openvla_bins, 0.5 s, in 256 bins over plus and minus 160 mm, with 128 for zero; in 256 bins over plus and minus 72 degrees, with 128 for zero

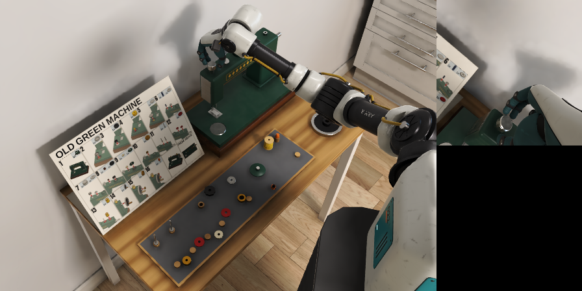R -17 -251 1366, 0 61 80, -77 -51 38, 33, tips 15 23 125, 24 70 125, 6 71 125, -10 40 66, -22 39 60. Base. Camera 1222, 0 -61 -80

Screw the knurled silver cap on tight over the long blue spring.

128 130 129 128 112 107 87 128 128 128 128 128 128 128 128 128 128 128 128 128 128 128 128 128 128
